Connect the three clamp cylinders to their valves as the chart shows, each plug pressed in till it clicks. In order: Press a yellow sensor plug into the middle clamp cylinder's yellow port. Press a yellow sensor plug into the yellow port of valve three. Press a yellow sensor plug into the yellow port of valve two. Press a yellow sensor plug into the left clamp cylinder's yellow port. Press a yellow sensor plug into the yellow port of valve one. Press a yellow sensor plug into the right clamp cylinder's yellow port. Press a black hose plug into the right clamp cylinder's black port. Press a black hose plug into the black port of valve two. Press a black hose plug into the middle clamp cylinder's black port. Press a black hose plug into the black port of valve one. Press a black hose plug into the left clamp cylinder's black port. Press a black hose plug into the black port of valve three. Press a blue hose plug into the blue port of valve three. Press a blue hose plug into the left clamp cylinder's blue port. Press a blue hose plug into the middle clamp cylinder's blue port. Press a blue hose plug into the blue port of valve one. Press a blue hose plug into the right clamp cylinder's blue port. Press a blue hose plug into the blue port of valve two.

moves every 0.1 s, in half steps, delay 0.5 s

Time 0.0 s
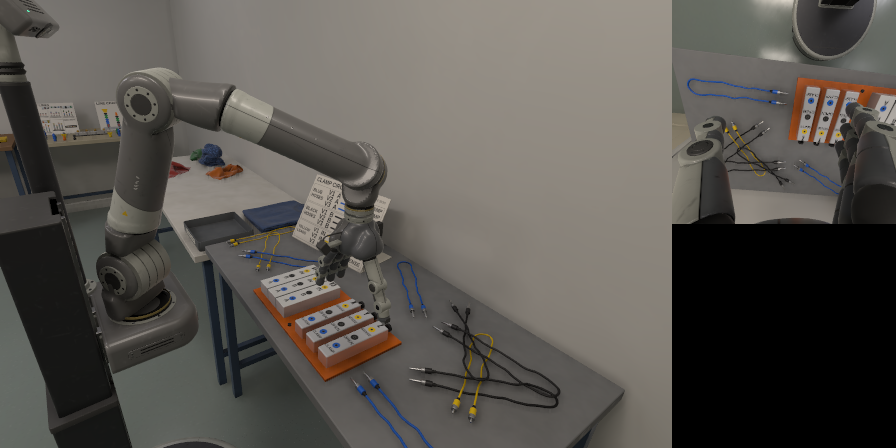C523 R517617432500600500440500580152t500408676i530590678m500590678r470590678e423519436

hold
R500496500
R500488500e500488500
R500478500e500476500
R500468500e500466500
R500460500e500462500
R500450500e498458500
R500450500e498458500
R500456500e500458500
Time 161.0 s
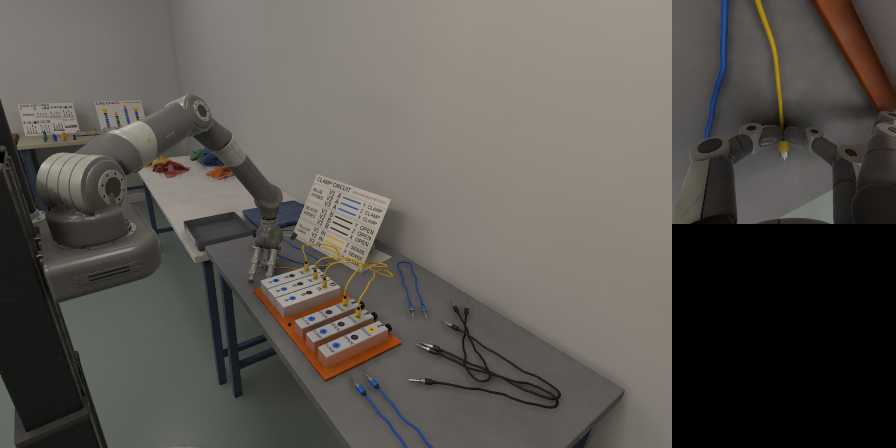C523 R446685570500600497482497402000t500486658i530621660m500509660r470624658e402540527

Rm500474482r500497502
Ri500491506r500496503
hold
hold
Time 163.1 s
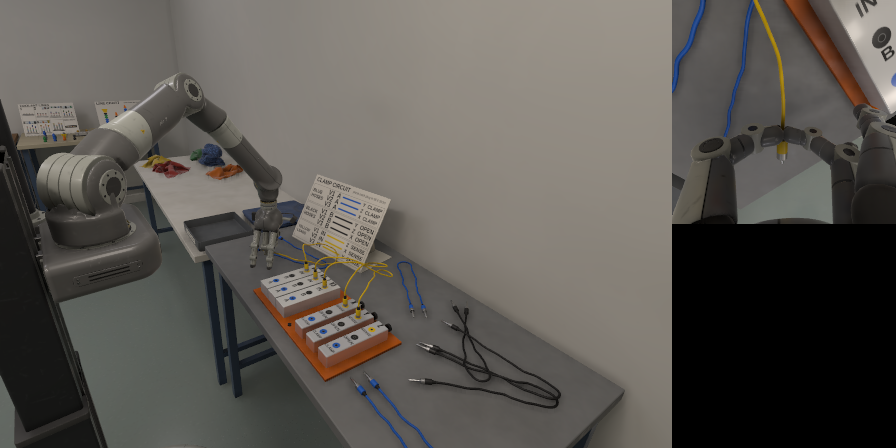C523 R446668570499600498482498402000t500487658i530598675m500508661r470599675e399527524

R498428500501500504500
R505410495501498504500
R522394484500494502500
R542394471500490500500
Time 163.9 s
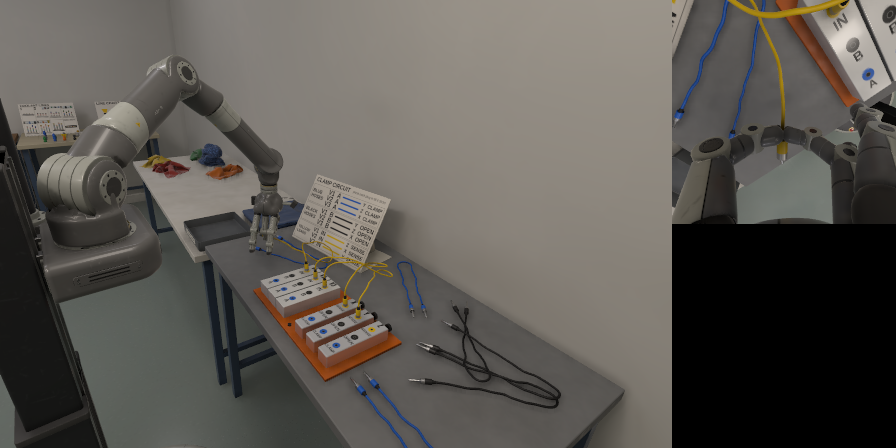C523 R447650570497600499483498401000t500487658i530595676m500508661r470598675e399516519

R605500422496474490500
R605500424498474488500
R607500424502474486500
R605500424503472483500
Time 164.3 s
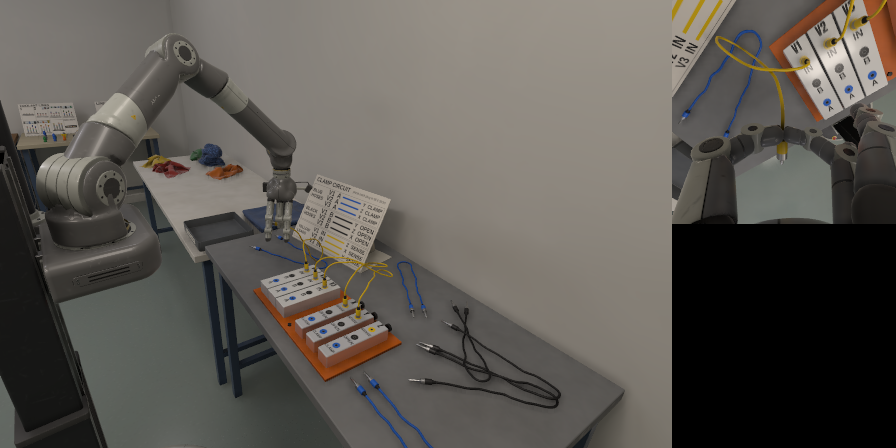C523 R463635558500600497496497400000t500487658i530595676m500508661r470598675e403504511

R603500423503474481500
R603502423504476477500
R605504422506476473500
R603502423507476468500
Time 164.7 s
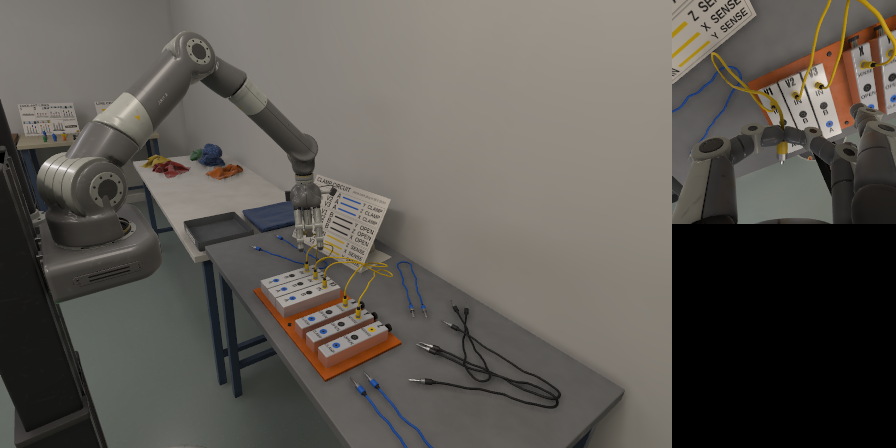C523 R487635541508600496516495401000t500487658i530595676m500508661r470598675e415503505

R601500421506480463500
R597498422507482458500
R581498422507486458500
R565498423510488460500e561496411
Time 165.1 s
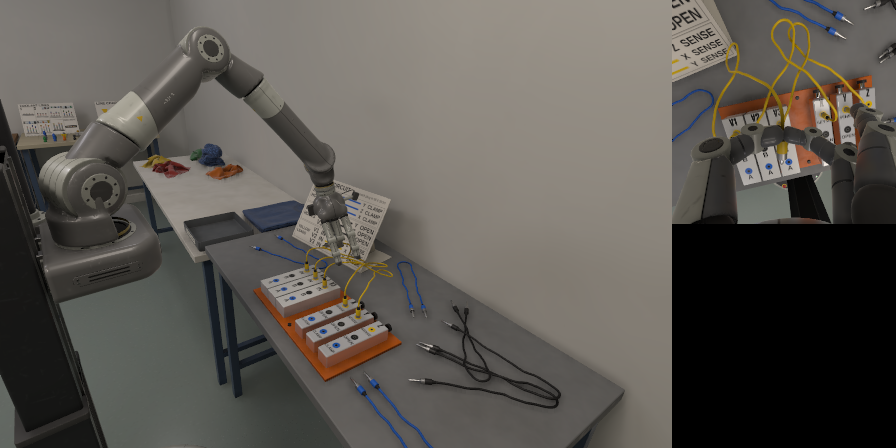C523 R510636524523597502535494406000t500487658i530595676m500508661r470598675e427501496

R539502429512490462500e558500406
R516506437517490465500e556508406
R499508443519488469500
R486506450524486472500
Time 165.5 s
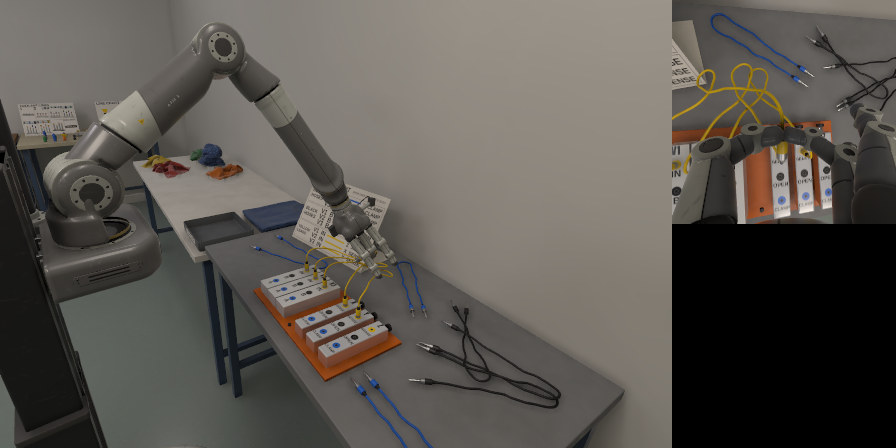C523 R533636507548587512547486413000t500487658i530595676m500508661r470598675e439499483

R478506449530488473500
R474504450536486472500
R473504448538486472500
R473506446540486471500
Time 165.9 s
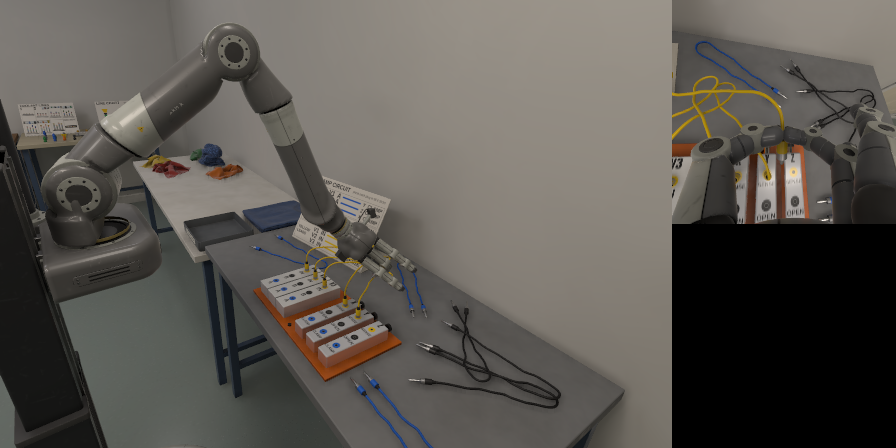C523 R541636491568570523549481415000t500487659i530595676m500508661r470598675e451499463

R473522446540488473500e547610391
R475542447536488474500e543632400
R484568464527492479500e535644417
R495588485520496487500e526642445
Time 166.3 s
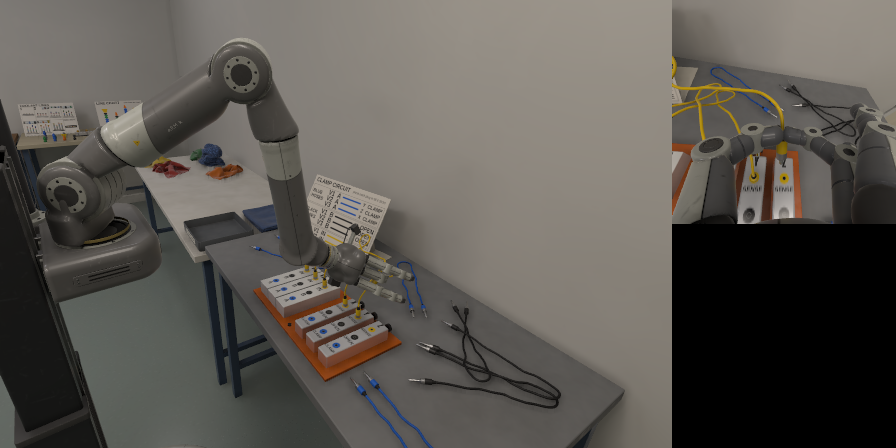C523 R536637479578544545554489417000t500487658i530595676m500508661r470598675e465510435

R507584503513496492500e517620477
R515568516507498495500e512590502
R519544519505500495500
R519526517
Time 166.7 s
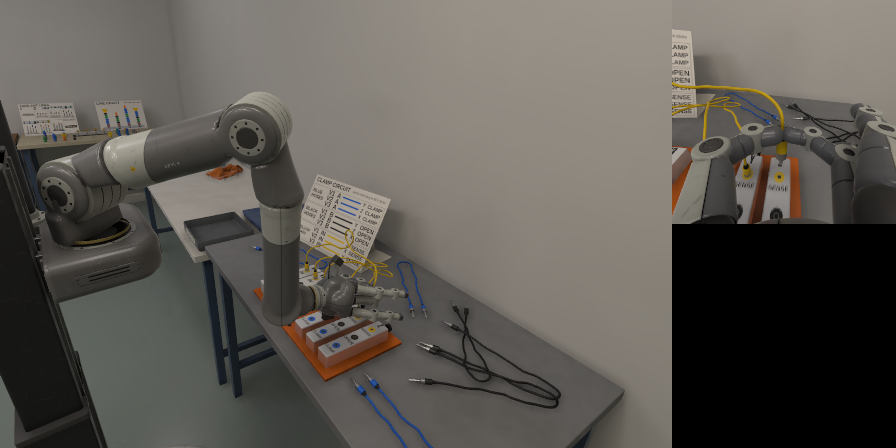C523 R532642469580520557559497419000t500487659i530595676m500508661r470598675e472527418

R513514508
R505504503500500500500
hold
hold
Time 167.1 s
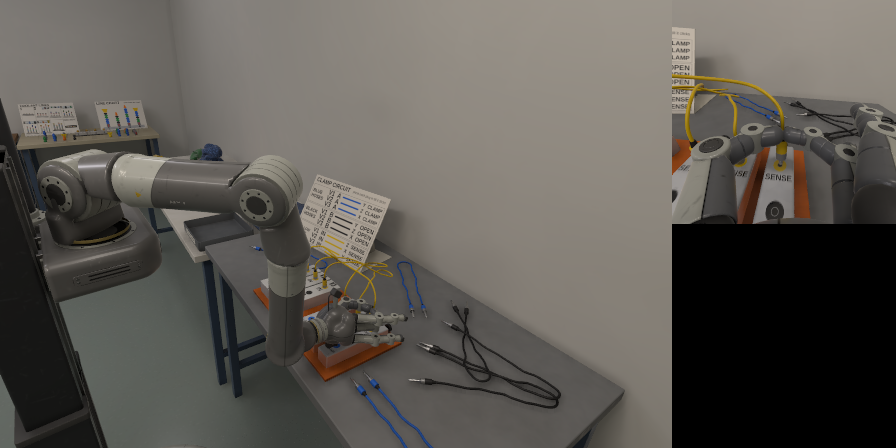C523 R534658470579509561561500421000t500487659i530595676m500508661r470598675e476553412

hold
hold
hold
hold
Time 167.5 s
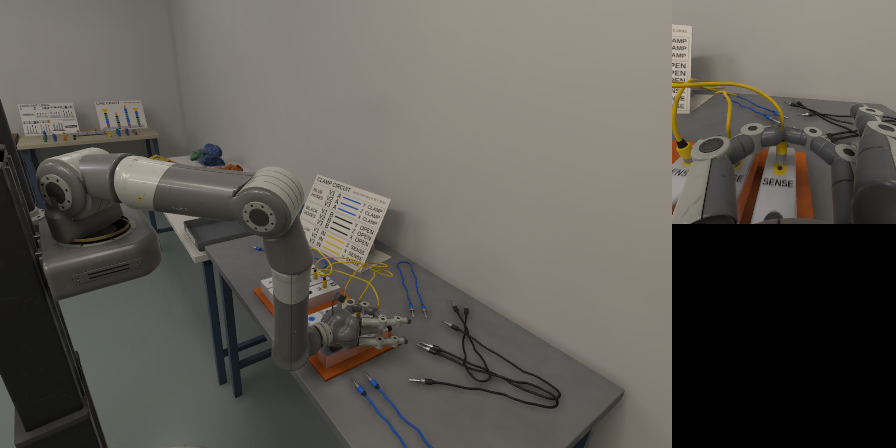C523 R536661472579508561561500421000t500487659i530595676m500508661r470598675e476558413

R500502500
R500506502502502498500
R500510502503502495500
R500510502
R500510500
R498510498
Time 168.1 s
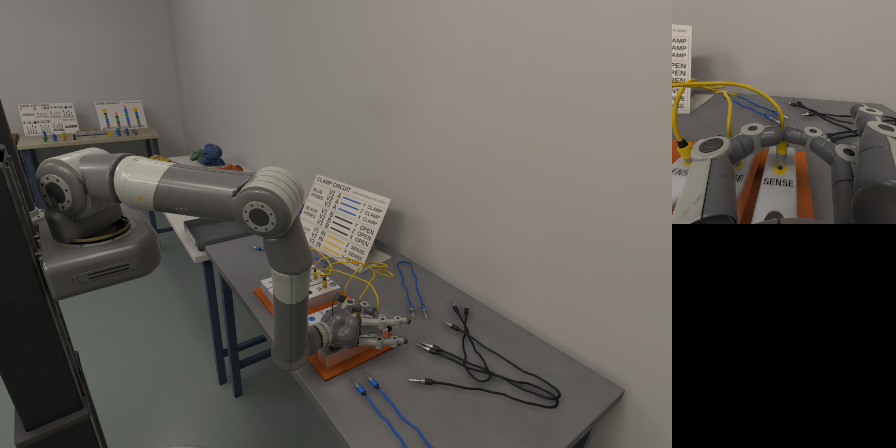C523 R536661472579508561561500421000t500487659i530595676m500508661r470598675e476558413

R495508497
R493506493498500502500
R491506491
R488506490499500504500
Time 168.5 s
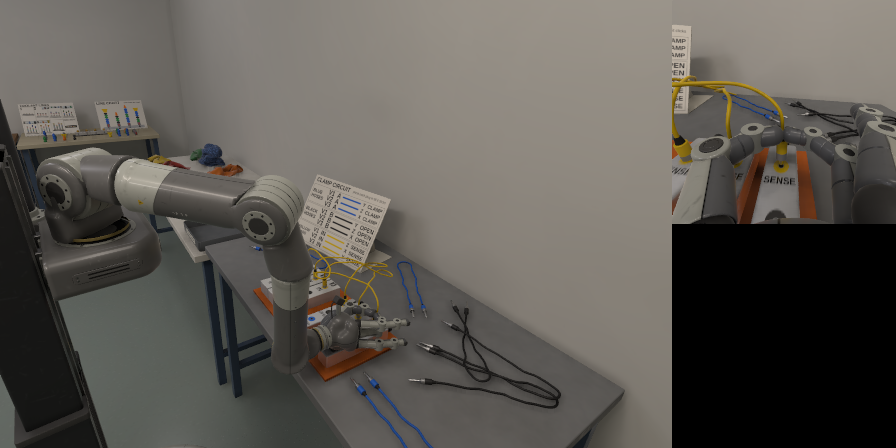C523 R536663472580505560560500420000t500487659i530595676m500508661r470598675e476563412

R488506490
R488506488499500504500
R488508488497500505500
R488508488
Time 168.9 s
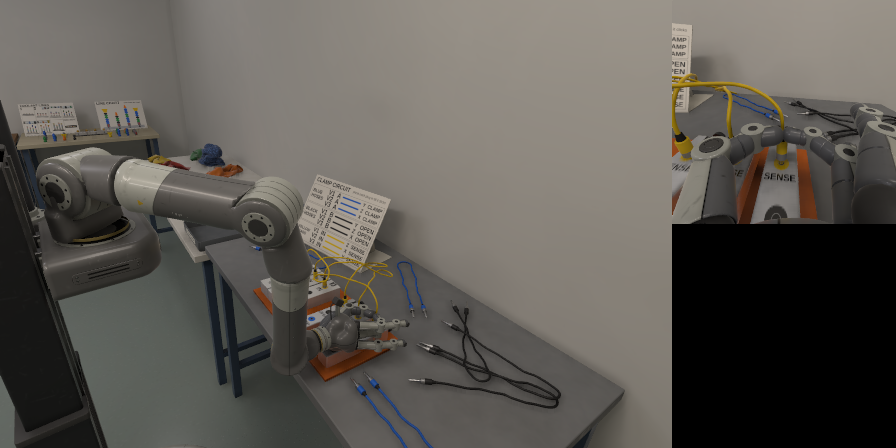C523 R536663472580506560560499420000t500487659i530595676m500508661r470598675e476563412

R488508490494502503500
R491510491492502503500
R495512495492500503500
R497512494493500505500
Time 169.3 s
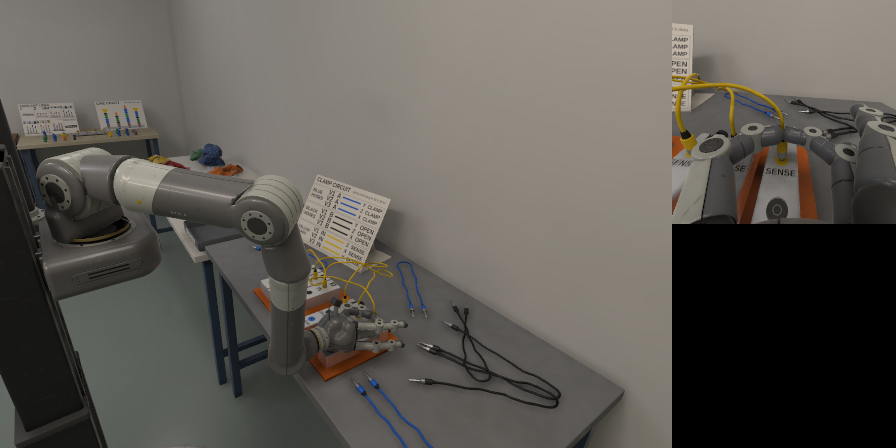C523 R534663471579507560560500420000t500487659i530595676m500508662r470598675e476562411

R499514494493500505500
R499514494492500503500
R497512494492502503500
R497512494492502503500
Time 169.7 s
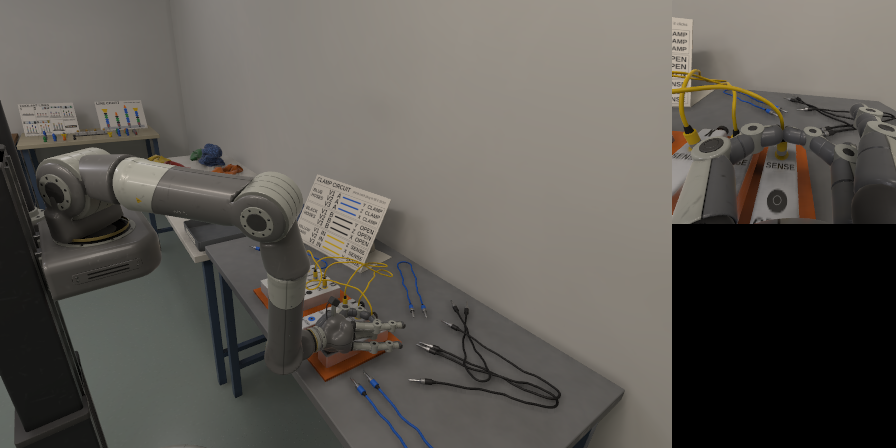C523 R533664470580509560560498420000t500487659i530595676m500508662r470598675e476560411

R497514494492502503500
R497516492492502503500
R497516492492500503500
hold
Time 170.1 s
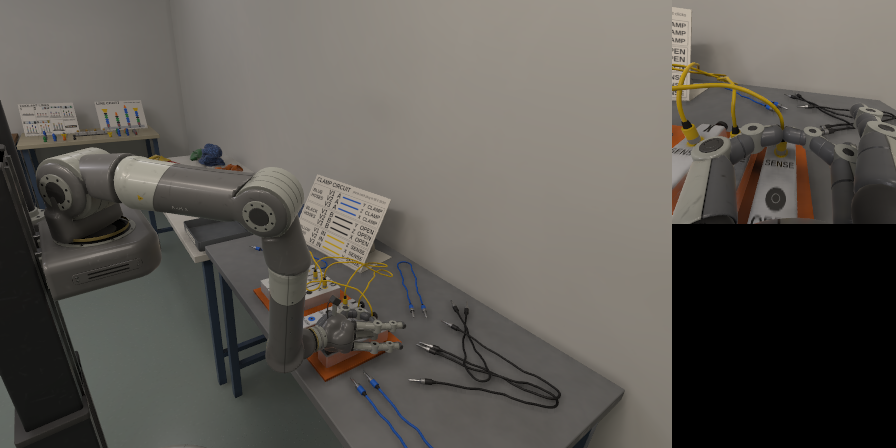C523 R533665470579513560561495421000t500487659i530595676m500508662r470598675e477558413

hold
R497506496498502502500r500499500
R498498498t500510492i500509495m500483487r500507496
R493494495497502505500t500498497i500517491m500501495r500520488
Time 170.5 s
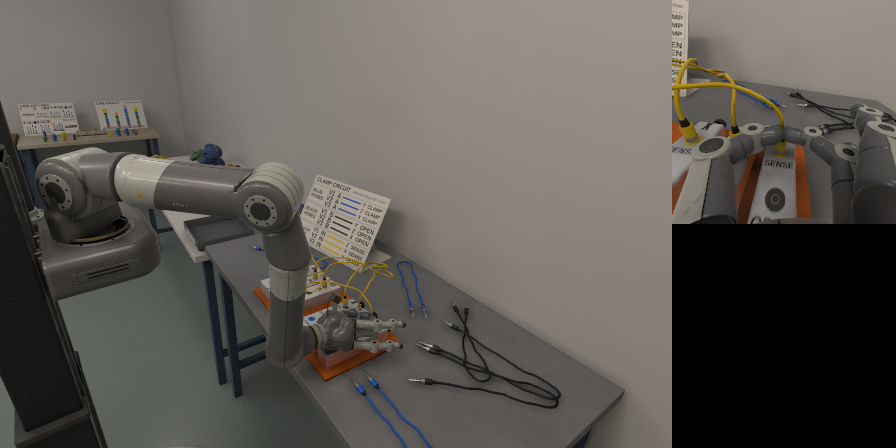C523 R533665470580515559560492420000t500487659i530595676m500508662r470598675e477557415

R484488488491504509500t500489500i500527482m500514498r500523485e500458514
R473478482484506517500t500488499i500521485m500516499r500520486e498426527
R471468480479510524500i500514489r500510491e491398534
R475456482474514526500t500495500m500506501r500505496e478376528
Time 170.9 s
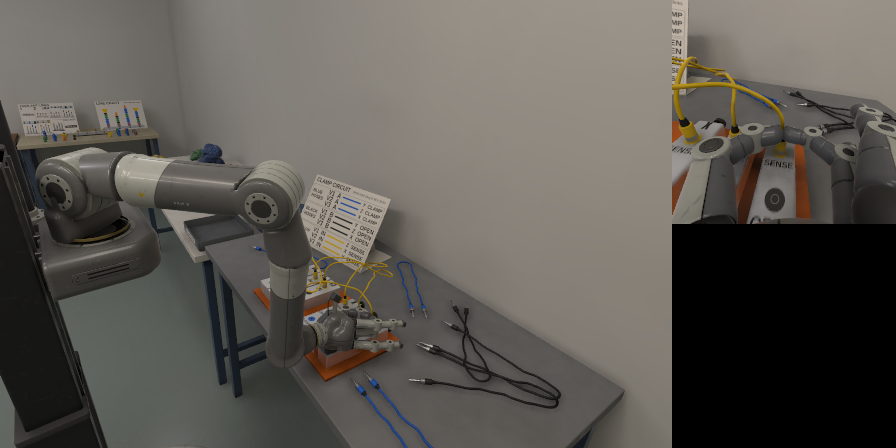C523 R533665470580516558560492420000t500487659i530595676m500508662r470597676e477556415

R478444487470516529500m500501500r500503497e462360526
R485438492468516529500e449356533
R494438499468516529500e440364542
R504446510470512529500t500501500e439382561
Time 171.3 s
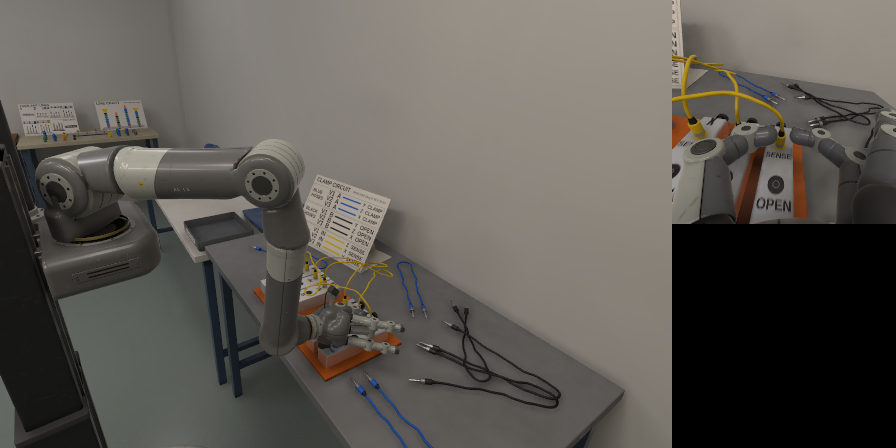C523 R529661467580528554558491419019t500478658i530621660m500520660r470620661e477547418

R511454516474508528500
R520458523478504526500
R527462530479500524500
R530468534478494524500
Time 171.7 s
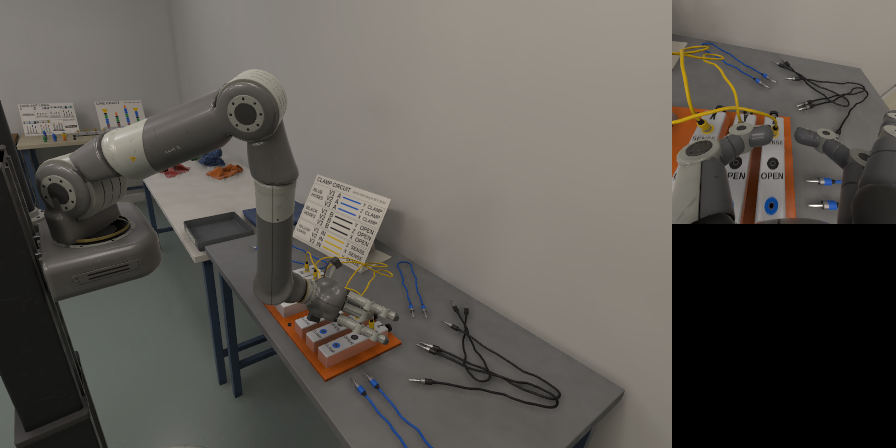C523 R525650464576554535550484415025t500475658i530625657m500523660r470624657e470519424

R530472538476488524500
R530474538474480525500
R530474534472472525500
R529478528469464523500
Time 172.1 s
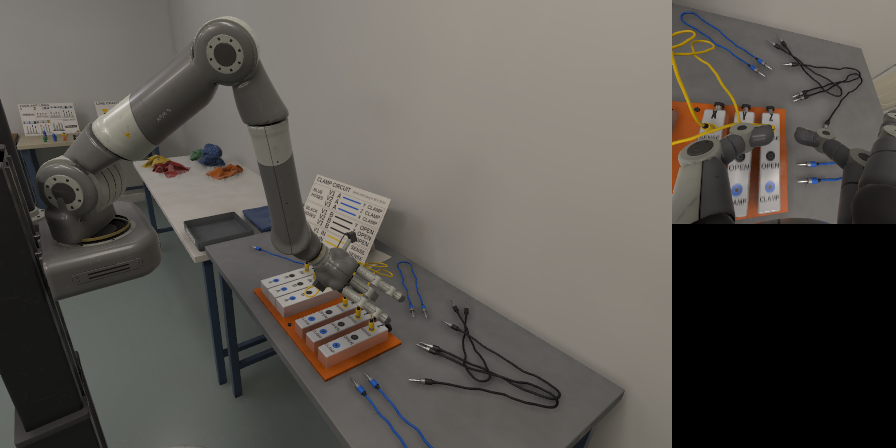C523 R529640468564574519550479416024t500475658i530625657m500523660r470624657e455495441

R524486522465456522500
R514492514465450522500
R507496507469448523500
R502500502475444522500
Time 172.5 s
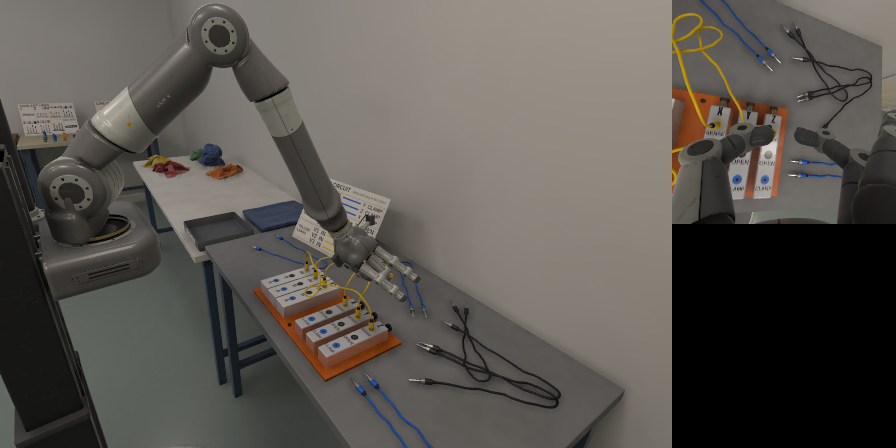C523 R534635475549586513564475427024t500476658i530625657m500523660r470624657e450492451

R500502500479442522500
R498502500483440521500
R496500503487438518500
R496500501492438515500
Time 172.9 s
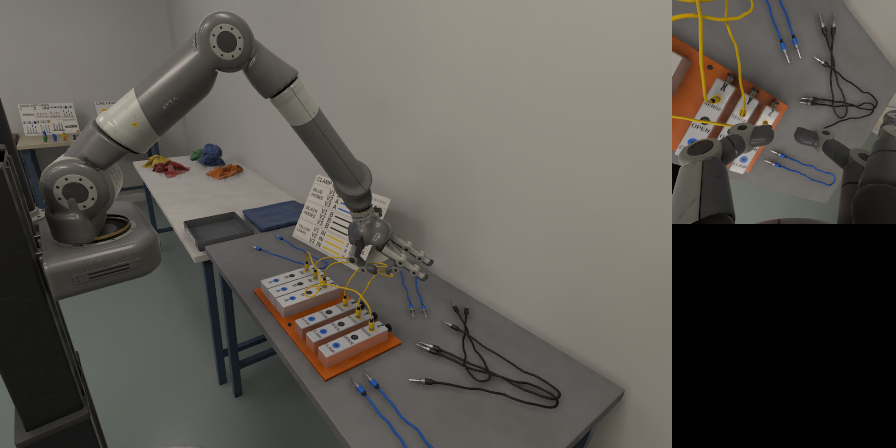C523 R538633479531595504588473461024t500476658i530625657m500523660r470624657e451495457

R496500501494440515500
R498498498496444513500
R498500500497450509500
R496500501499460506500
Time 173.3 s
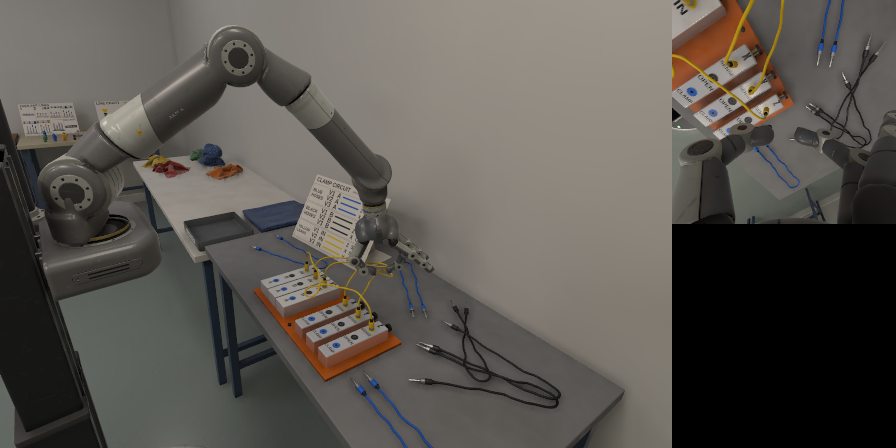C523 R538633479514599500599486508024t500476658i530625657m500523660r470624657e457500453

R496500501499466506500
R498500498501474506500
R500500500501482504500
R500500500
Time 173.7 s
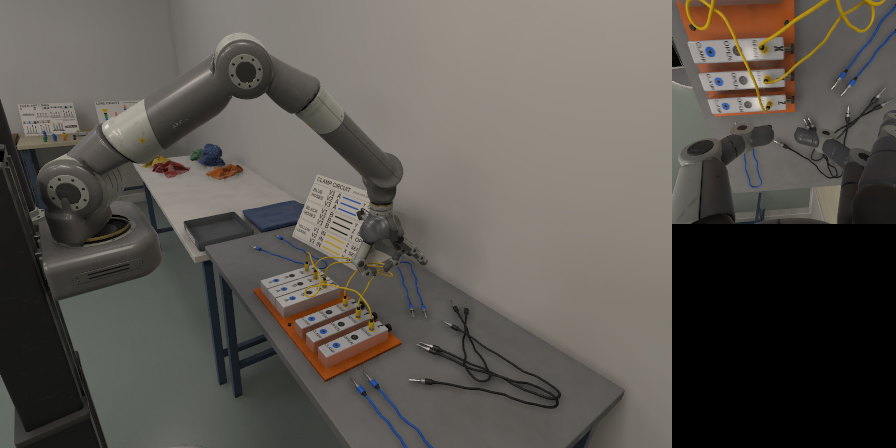C523 R537633479504600500586496551024t500476658i530625657m500523660r470624657e461504448

R498500502500498500500
hold
hold
hold
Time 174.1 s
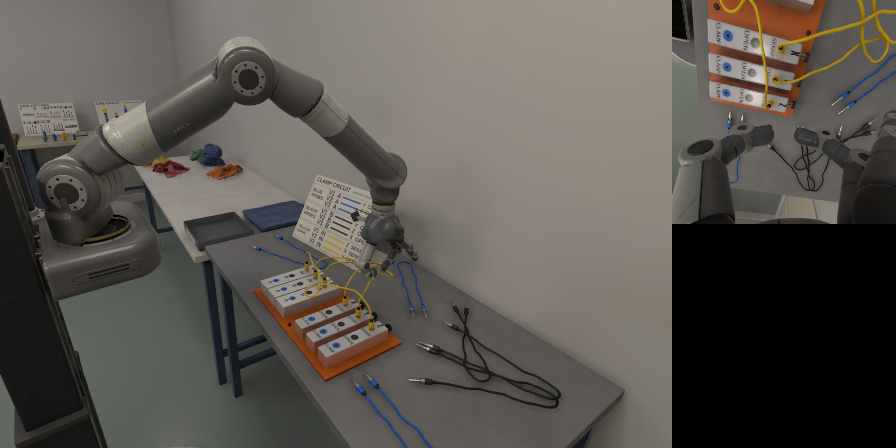C523 R536633479500600500571500570024t500476658i530625657m500523660r470624657e463506445

B506500498
B516500493
R504502501 B528500488
B539499483
B549499479
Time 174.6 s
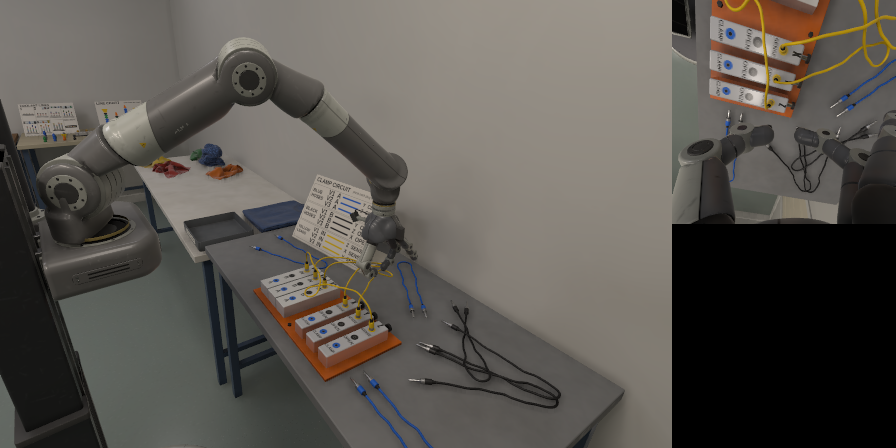C523 R536633479500600500569500572024t500476658i530625657m500523660r470624657e463507445

R502502498 B556499477
B561499475
B563498473
B563498473
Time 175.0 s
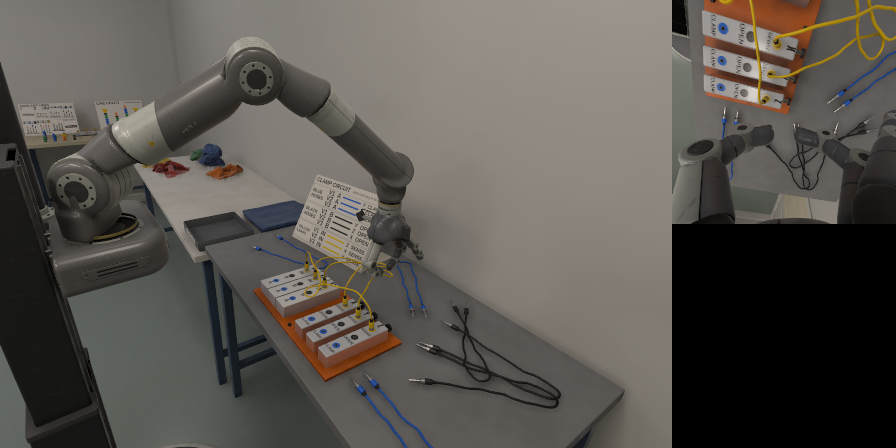C523 R542632480501600500571499571024t500476658i530625657m500523660r470624657e469506447

B560499475
B555499478
B548499479
B539499483
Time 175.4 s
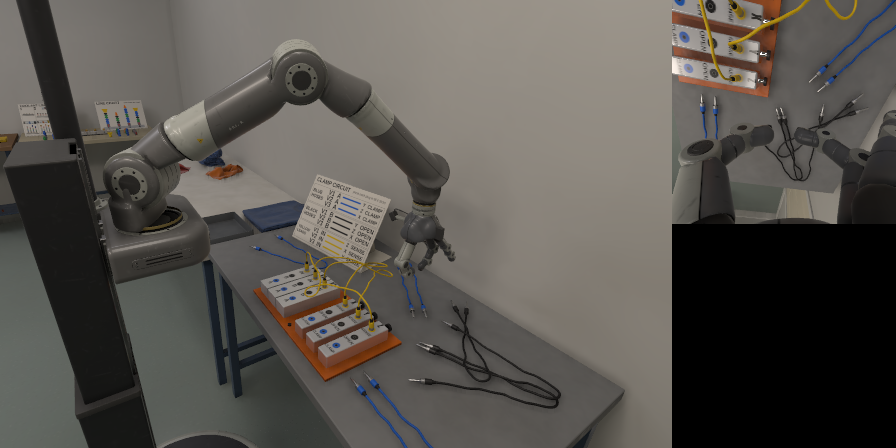C523 R565633481500600500576500565024t500476658i530625657m500523660r470624657e489507454

R498498500 B527499489
B515500495
hold
hold
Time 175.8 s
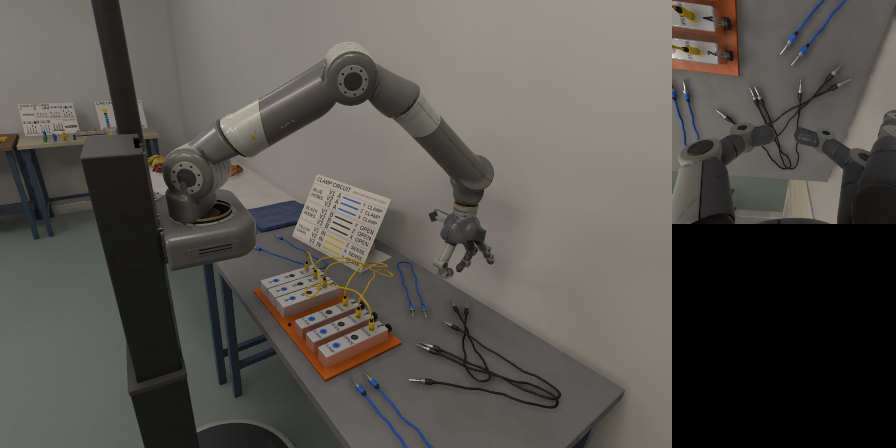C523 R591633481500600500580500559024t500476658i530625657m500523660r470624657e513507459

hold
hold
hold
hold
